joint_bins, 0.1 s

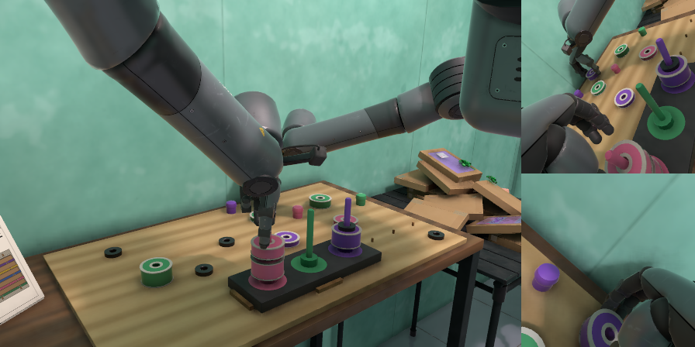R joints 47 17 -51 41 24 -39 44, 736 -163 35, 0 -1 -100, 100 -1 0, 49, tips 16 13 124, 26 78 125, 6 80 124, -13 40 61. L joints 72 71 -117 126 3 -29 83, 437 102 131, 0 0 -100, -74 67 0, 67, tips 17 -5 123, 27 -88 125, 6 -88 125, -13 -40 66. Torso joints 756. Camera -78 561 447, 72 -63 -31, -66 -75 0

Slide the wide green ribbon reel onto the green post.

119 139 132 157 125 115 128 91 128 128 128 128 128 128 128 128 128 128 128 127 128 131 131 123 134 128 131 178 128 128 128 128 128 128 128 128 128 128 128 128 128
